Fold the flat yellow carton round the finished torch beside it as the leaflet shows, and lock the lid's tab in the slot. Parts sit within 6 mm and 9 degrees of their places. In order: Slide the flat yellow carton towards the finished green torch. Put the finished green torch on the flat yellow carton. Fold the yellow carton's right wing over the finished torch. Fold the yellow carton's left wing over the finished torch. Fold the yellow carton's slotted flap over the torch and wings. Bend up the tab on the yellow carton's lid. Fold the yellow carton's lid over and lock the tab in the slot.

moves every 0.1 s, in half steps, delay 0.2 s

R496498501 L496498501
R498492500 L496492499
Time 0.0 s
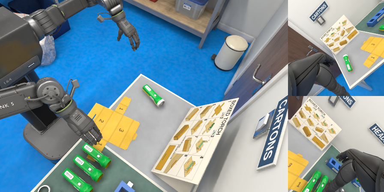C557 R464656313500600500582500443080t513490603i518589604m503590605r489590602l476588586e376605292 L492656424500600500418500557081t513510603i518411604m503410605r489410602l476412586e439642497

R498478500e502482502 L496478499e502480498
R498462498e502466500 L498460498e502462498
R496450499e502450500 L498450500e500448500
R494454499e502452500 L496454501e500450500
R496468501e502468500 L496468501e500466500
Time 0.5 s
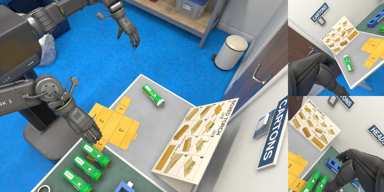C557 R464652313500600500582500443080t513490603i518589604m503590605r489590602l476588586e376602292 L492652423500600500418500557081t513510603i518411604m503410605r489410602l476412586e439640497

hold
hold
hold
hold
hold
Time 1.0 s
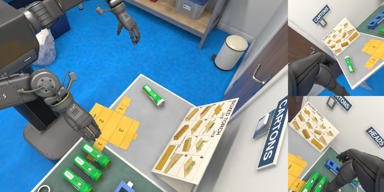C557 R464647313500600500582500443080t513490603i518589604m503590605r489590602l476588586e376596292 L492647424500600500418500557081t513510603i518411604m503410605r489410602l476412586e439633497

B500501500
B500506497
B500515493
B501527489
B502537485
B502546481
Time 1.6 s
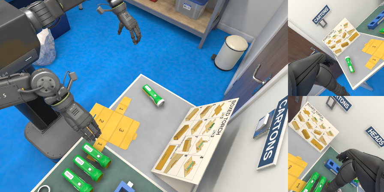C557 R464647314500600500581500442080t513490603i518589604m503590605r489590602l476588586e377596294 L493647424500600500419500558081t513510603i518411604m503410605r489410602l476412586e441633498

B502553477
B502558475
B503561474
B503562474
B503561475
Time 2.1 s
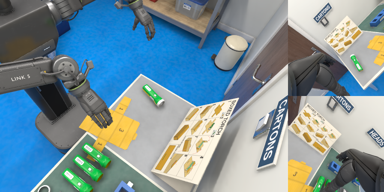C557 R474647326500600500577500436080t513490603i518589604m503590605r489590602l476588586e384596311 L512647434500600500423500564081t513510603i518411604m503410605r489410602l476412586e462633511

B503558476
B502553478
B502546480
B501537484
B501527488
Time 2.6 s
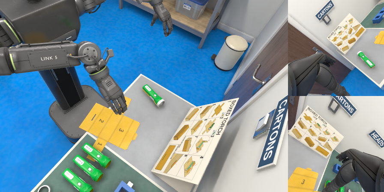C557 R486647339500600500571500429080t513490603i518589604m503590605r489590602l476588586e395596332 L533647444499600500429500571081t513510603i518411604m503410605r489410602l476412586e491633524

B500516493
hold
hold
hold
hold
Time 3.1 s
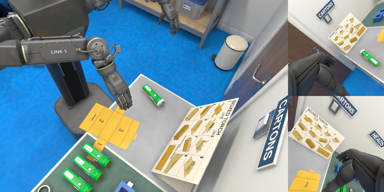C557 R490647343500600500569500427080t513490603i518589604m503590605r489590602l476588586e399596340 L540647446500600500431500573081t513510603i518411604m503410605r489410602l476412586e503633528

hold
hold
hold
hold
hold
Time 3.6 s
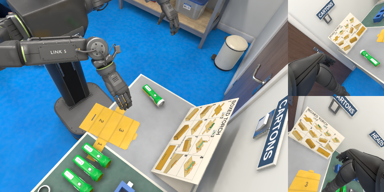C557 R490647343500600500569500427080t513490603i518589604m503590605r489590602l476588586e400596340 L540647446500600500431500573081t513510603i518411604m503410605r489410602l476412586e502633529

E489504
E467512
E444520
E437523
E452517
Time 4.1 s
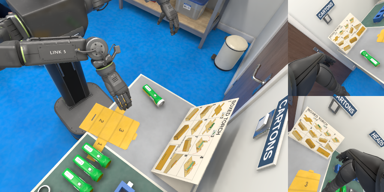C557 R490647343500600500569500427080t513490603i518589604m503590605r489590602l476588586e400596340 L540647446500600500431500573081t513510603i518411604m503410605r489410602l476412586e503633528

hold
hold
hold
hold
hold
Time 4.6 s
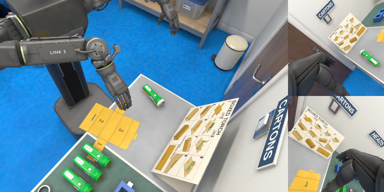C557 R490647343500600500569500427080t513490603i518589604m503590605r489590602l476588586e400596340 L540647446500600500431500573081t513510603i518411604m503410605r489410602l476412586e503633528

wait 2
Li499500500m500504500r500501500
Li498500500m500524497r500515501l500505502
Li496500500m501545480r500540492l502528506
Li496500500m501544466r502553467l506550491
Lm501526463r502538454l506547467
Lm500509477l502525462
Ll501505476
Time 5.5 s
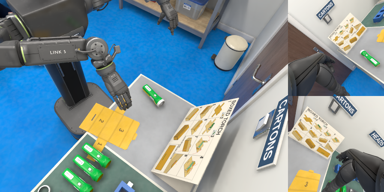C557 R490647343500600500569500427080t513490603i518589604m503590605r489590602l476588586e400596340 L540647446500600500431500573065t513510603i514411604m504454587r490452592l480442590e503633528

Lm501501497l500499491
Lr500500499l501500496
L498500501r500499499l500499498
L498502501498498501500m500500499l501500498
L500508503498494501500
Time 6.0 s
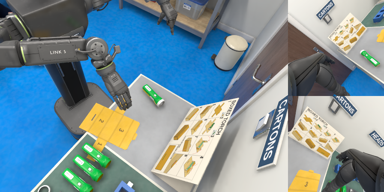C557 R490647343500600500569500427080t513490603i518589604m503590605r489590602l476588586e400596340 L540647446500600500431500573060t513511603i513412604m505463563r491467556l482467552e503633528

L501514504498492504500
L503520505496488505500e496514501
L505526504496486508500e497522502
L505532504494484509500e497528500
L506538501492482510500e497532500
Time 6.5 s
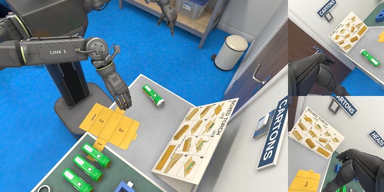C557 R490647343500600500569500427080t513490603i518589604m503590605r489590602l476588586e400596340 L540650446497600498428499569060t513511603i513412604m505463562r491466556l482467550e502636529

L503546498491480511500e496534498
L500552490489480512500e496540498
L496556481489480515500e500544493
L492562471487482516500e504546485
L487564458485484518500e508550477
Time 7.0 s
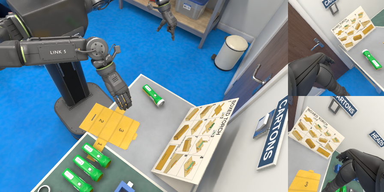C557 R490647343500600500569500427080t513490603i518589604m503590605r489590602l476588586e400595340 L542660446489599491419497558060t513511603i513412604m505463562r491466556l482467550e501644529

L479566446485486518500e509554474
L472562432484488519500e514556464
L463560419484492519500e518556453
L453556406485496518500e524552444
L444550395486500515500e529546436
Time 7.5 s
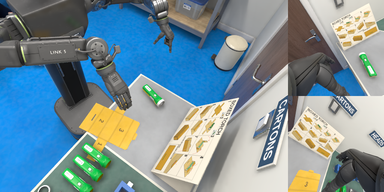C557 R490647343500600500569500427080t513490603i518589604m503590605r489590602l476588586e400595340 L538674435478595479414491550060t513511603i513412604m505463562r491466556l482467550e503655522

L434542388486504512500e532538427
L426534384488506511500e535530422
L419526384490510507500e537520413
L414518387492512503500e538508412
L412514395494516499500e538494412
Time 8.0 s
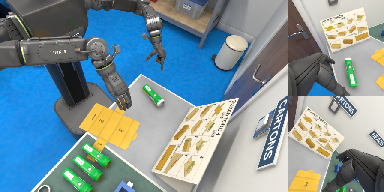C557 R490647343500600500569500427080t513490603i518589604m503590605r489590602l476588586e400595340 L527683414468590471415487551060t513511603i513412604m505463562r491466556l482467550e509662511

L412512405497516495500e538482415
L415510418497516492500e535472414
L421510429498516490500e533464421
L430510442501516487500e530458428
L440512456502514486500e525450431
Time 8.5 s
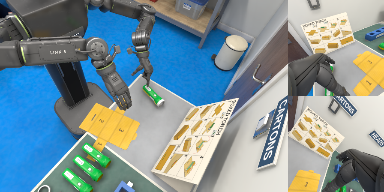C557 R490647343500600500569500427080t513490603i518589604m503590605r489590602l476588586e400595340 L509687391466590471421489560060t513511603i513412604m505463562r491466556l482467550e517661492

L450512467504512485500e522450441
L461514476505510482500e518448446
L472512485505508482500e514450454
L481512491503508483500e510452461
L489510495504506485500e508456470
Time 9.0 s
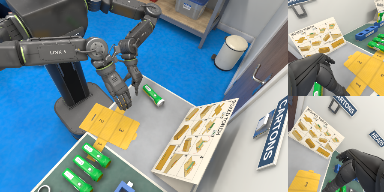C557 R490647343500600500569500427080t513490603i518589604m503590605r489590602l476588586e400595340 L497690381475594476427497568060t513511603i513412604m505463562r491466556l482467550e523648476

L493508497504504488500e506460474
L497506500503504490500e503464476
L498504501503502493500
L498502501501502494500
hold
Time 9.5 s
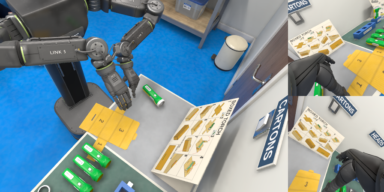C557 R490647343500600500569500427080t513490603i518589604m503590605r489590602l476588586e400595340 L495692380483596480429503571060t513511603i513412604m505463562r491466556l482467550e524640471

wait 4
L497498502
hold
hold
hold
R473530475499490488500t500504501i500496501m500496500r500496500l500497502 L480508472498494501500e496506459
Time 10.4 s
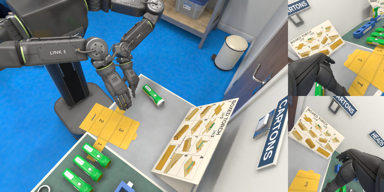C557 R490647343500600500569500427080t513490603i518589604m503590605r489590602l476588586e400595340 L495692380485597480430504571060t513511603i513412604m505463562r491466556l482467550e524640470

R448562451497478478500t500510501i500490501m500490500r500490500l500493504 L463518443496488505500e490520426
R425588431498470470500t500510501i500488501m500488500r500488500l500491504 L448526419493484507500e480530399
R417594424499468467500t500506500i500495500m500489500r500490500l501492504 L442528411491482509500e473538399
R420594427499468467500t500504500i500496500m500495500r500495500l500498501 L445528414490482507500e466540402
R422594430497468468500t500501500i500501500m500501500l500498501 L449528416490482507500e461538405
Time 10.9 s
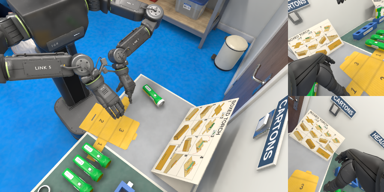C557 R482657335512599499576490436066t513499605i518578606m503579605r490579602l476580590e388601333 L490696371484596477425503566060t513511603i513412604m505463562r491466556l482467550e523643461

R424594433497468468500t500511500i500494500m500498500r500499500 L450528418490484507500
R426594432497468468500t500502500i500499500m500499500l500499500 L450528418490484507500
R434594441497468468500t500508500i500497500m500497500l500499500 L449528416490482507500
R447596456498468465500t500497500i500501500m500499500 L449528416490482507500e438536422
R465600481498468465500 L449528416489482508500e433534425
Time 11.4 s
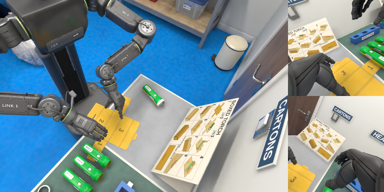C557 R467677319536593503585469456056t513506605i518574606m503575605r490575602l477576591e361621326 L479702352482593468417503556060t513511603i513412604m505463562r491466556l482467550e514651440

R481602501496468466500 L451528420489484508500e431528429
R493600515497472471500 L454532427490486507500
R500594517498478477500 L461534437492488506500
R504586517500486486500 L472540453495490503500
R508576514 L483546468
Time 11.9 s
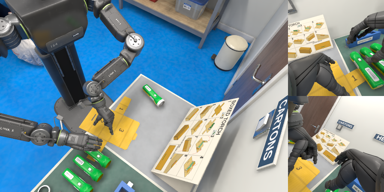C557 R462701316556582513582447479058t513504605i518575606m503574605r490575602l477573592e352647329 L467709332481590460410501544060t513511603i513412604m505463562r491466556l482467550e497659422

R508550511 L490552482497496502500
R505524507 L494550492
L498536497e484514494
L498516501499500498500
hold
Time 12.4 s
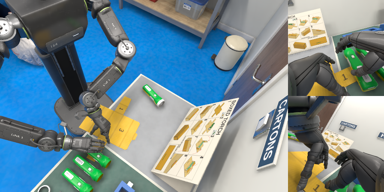C557 R463711318558580514581445481058t513504605i518575606m503574605r490575602l477573592e355655331 L464719327481589457409500541060t513511603i513412604m505463562r491466556l482467550e490664419

hold
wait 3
R501496504 L502500503
L503500505
hold
R501498504 L501498504
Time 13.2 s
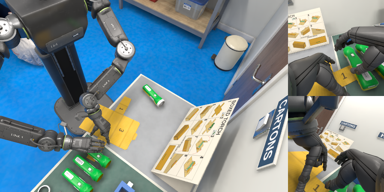C557 R463711318558580514581445481058t513504605i518575606m503574605r490575602l477573592e355655331 L465720327482589457409501541060t513511603i513412604m505463562r491466556l482467550e490665419

hold
hold
R502510503497500500500 L500510503
R506520501496500501500 L502520503
R507526500 L503528505
R507526500497500502500 L505526504
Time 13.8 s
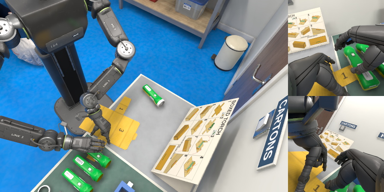C557 R463712318558580513581444481058t513504605i518575606m503574605r490575602l477573592e355656331 L465722327482589457409501541060t513511603i513412604m505463562r491466556l482467550e489666419

R504522499497500502500 L503520505
R503518500 L502514506
hold
R500504500
Rt499500500 L501500502
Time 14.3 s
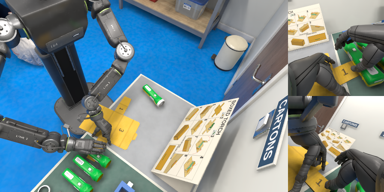C557 R464717317557581512582445482058t513504605i518575606m503574605r490575602l477573592e358659331 L465726328482589457409501541060t513511603i513412604m505463562r491466556l482467550e488668420

hold
hold
L504498509
L509498520
L520498535
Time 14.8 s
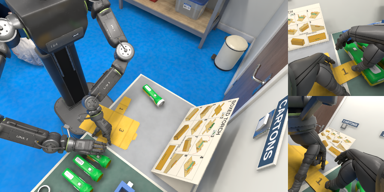C557 R464717317557581512582445482058t513504605i518575606m503574605r490575602l477573592e358659331 L465726328482589457409501542061t513511603i513412604m505463562r491466556l482467550e488668420

L528498547e540496533
L535498556e548494540
L537500560500502500500e548492544
L537500560t498499500
L535500556
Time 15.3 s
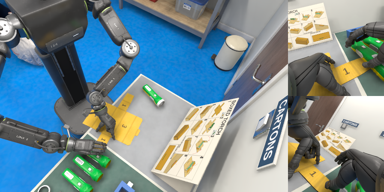C557 R464717317557581512582445482058t512504605i518575606m503574605r490575602l477573592e358659331 L470726336482588457409501541060t514511603i513412604m505463562r491466556l482467550e495668425

L530500550
L523500540
L514500524i499498499
hold
Lt498500500i499497499
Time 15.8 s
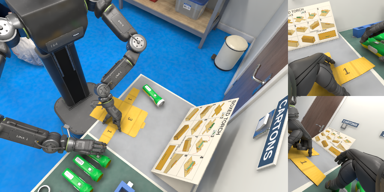C557 R464717317557581512582445482058t512504605i518575606m503574605r490575602l477573592e358659331 L477726346481588457409501542060t513510603i513412604m505463562r491466556l482467550e503667435

hold
hold
L499484498500504500500
L498470497500508497500t499493502i500502501e510478493
L502466499501518494500t500490499i500509501e519468499
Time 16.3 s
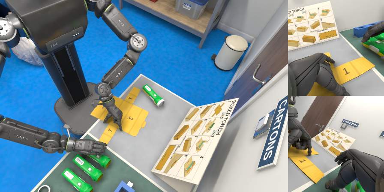C557 R464717317557581512582445482058t512504605i518575606m503574605r490575602l477573592e358659331 L477726347481589457409501542061t513511603i513410603m505463562r491466556l482467550e504667436

L509478506503528490500t501489495i500512497
L517488510505536487500t501489489i500511493
R501494504 L520496515506542484500t501491488i500511487
R501476509 L520498515506542484500t501487498i501512498m500500499r500500499l500500499
R503456515 L520498515506544484500t500500499i500500499m500500501r501500500l500500501
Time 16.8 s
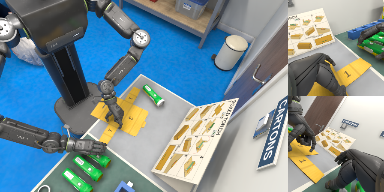C557 R464717317557581512582445482058t512504605i518575606m503574605r490575602l477573592e358659331 L479722347480591463418505557039t513495597i513425599m505463562r491466556l482467550e508662437

R504446524499500498500 L519498516506542484500t500499497i500500499m500500501l500500501e522462514
R501448533498498497500 L519498516506544484500t500492495i501509495m500500499r500500499l500500499
R494462548495498496500 L520498518507542483500t501481494i503521492m500500497r500500497
R487474565494498495500 L520498515507544483500t500503499i500498497m500500499r499500500l501500500
R479490581493498493500 L520498515506542484500t500506499i499494499m500500501l500500501
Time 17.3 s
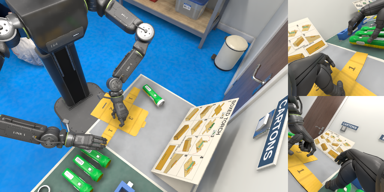C557 R465709321558581511581444483058t512504605i518575606m503574605r490575602l477573592e355656331 L483722350481595473442511581023t513485592i514436593m505463562r492466555l482467550e513655441

R475498590491498491500 L520498515506544484500t499512501i498487501r500500502
R473502594491498491500 L519498516506542484500e509452496
R472504596490498492500 L519498516507542483500t500503500e505444487
R472504596489498491500 L519498516507542483500
R472504596490498490500 L518498515506544484500
